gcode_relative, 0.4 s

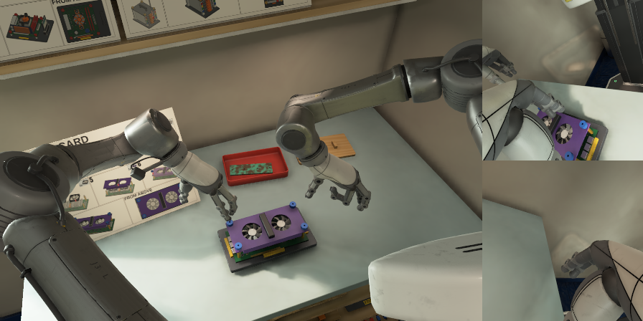R 509 -147 1017, 0 0 -100, -58 -81 1, 104, tips 9 -10 133, 26 112 135, 7 113 136, -11 44 71. L 583 159 1017, 0 0 -100, 59 81 0, 104, tips 9 10 133, 26 -111 135, 7 -113 135, -11 -44 71. Base. Camera 33 223 1734, 67 -19 -72, -31 -95 -3

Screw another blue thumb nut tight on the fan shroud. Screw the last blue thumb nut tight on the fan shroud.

M2
